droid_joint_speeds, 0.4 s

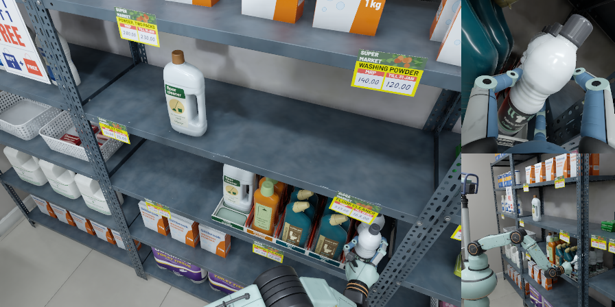R joints 48 66 76 -48 -69 115, 632 -457 123, 100 -6 2, -6 -100 5, 76, tips 0 -35 147, 40 32 147, -41 32 148. Torso joints 313. Base. Camera -69 -286 1071, 66 30 -69, 41 -91 0

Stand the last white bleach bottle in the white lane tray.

[0.00, 0.00, -0.01, 0.00, 0.00, 0.00, 0.20, 0.000, -0.126, 0.021, 0.066, 0.069, -0.002, -0.072, 0.067, -0.001, 0.000, 0.000, 0.000, 0.000]
